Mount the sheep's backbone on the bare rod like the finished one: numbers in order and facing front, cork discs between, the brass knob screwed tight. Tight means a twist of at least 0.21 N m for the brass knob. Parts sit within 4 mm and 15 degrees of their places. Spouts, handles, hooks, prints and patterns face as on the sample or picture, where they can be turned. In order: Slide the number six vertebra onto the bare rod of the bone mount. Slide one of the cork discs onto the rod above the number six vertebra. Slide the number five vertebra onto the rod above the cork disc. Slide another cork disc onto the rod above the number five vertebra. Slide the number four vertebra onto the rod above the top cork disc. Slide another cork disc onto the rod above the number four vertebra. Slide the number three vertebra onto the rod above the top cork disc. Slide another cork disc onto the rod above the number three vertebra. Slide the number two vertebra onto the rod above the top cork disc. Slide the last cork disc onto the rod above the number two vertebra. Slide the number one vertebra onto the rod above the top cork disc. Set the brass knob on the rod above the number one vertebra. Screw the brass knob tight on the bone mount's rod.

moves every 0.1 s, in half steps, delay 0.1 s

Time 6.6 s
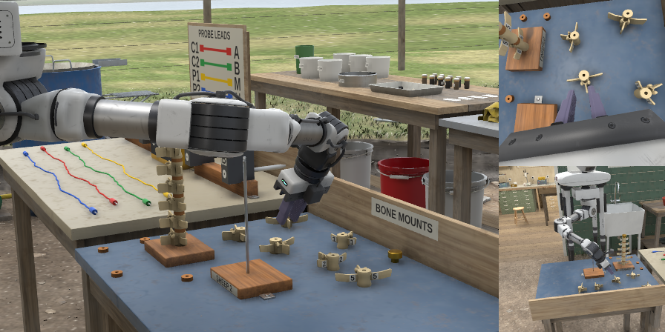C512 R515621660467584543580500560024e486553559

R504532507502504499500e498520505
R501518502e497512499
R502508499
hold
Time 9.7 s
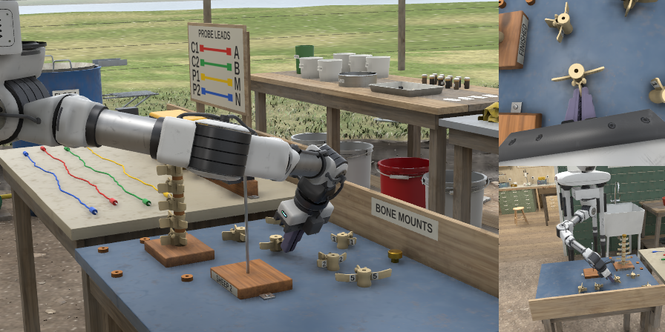C512 R515635662467584544580500560003e486562562

R495404487500470500500e508448507
R493396483500454500500e509452520
R491392480498446501500
R490392478499444503500
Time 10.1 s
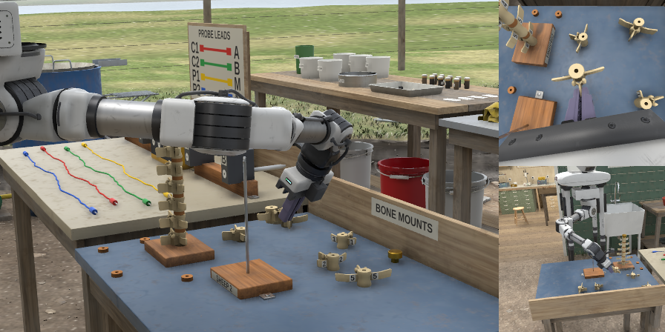C512 R514616659460584536566499575003e488552563

R490394476501444502500e506448537
R492394477500444500500e504440541
R491394475500442500500e502448542
R489396474498442501500e499452541
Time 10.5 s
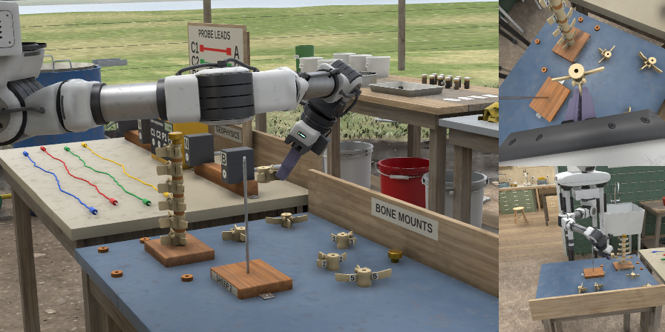C512 R512593654448584517530499595003e489541571

R487406471498444501500e494438535
R486414465498446501500e489430526
R484432457500448500500e484428508
R480456450500452500500e485446490
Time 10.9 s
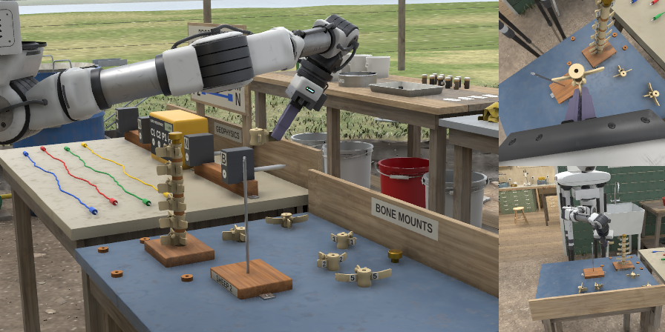C512 R510572647446584494488500599003e488528578

R481490447498462501500e490474473
R483518450499472503500e496496466
R488528468501482502500e500508475
R495528487500492500500
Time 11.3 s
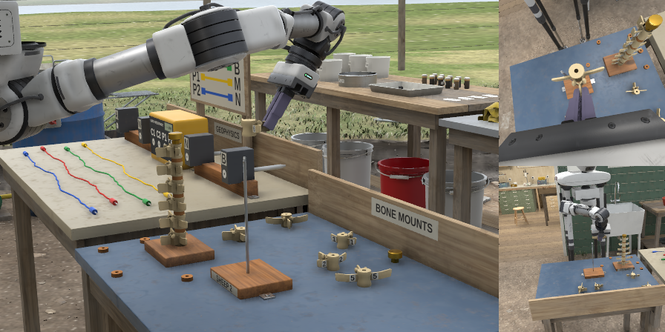C512 R505568637450584478460500592003e485521573

R499520498
R500512500
hold
hold
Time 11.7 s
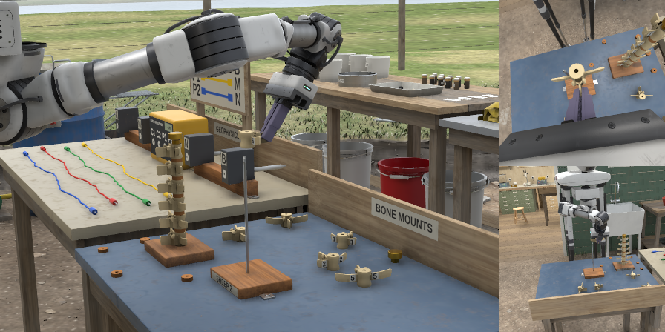C512 R505573635451584476456500590003e486523571

hold
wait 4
R499500494
R500502487
R498502476
